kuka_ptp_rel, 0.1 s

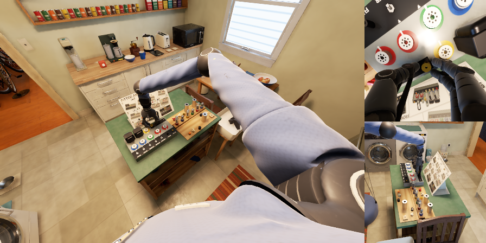R joints 89 11 -116 78 -64 3 79, 837 38 929, 0 1 -100, 19 98 0, 27, tips 0 -25 176, 15 25 178, -15 24 178. Torso joints 900. Base. Head -17 49. Camera 150 -11 1716, 62 -20 -76, -29 -96 1

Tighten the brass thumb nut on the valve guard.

PTP_REL {A1 0.02, A2 -0.06, A3 0.02, A4 -0.08, A5 -0.04, A6 0.04, A7 -0.01}
GRIP(17.4)
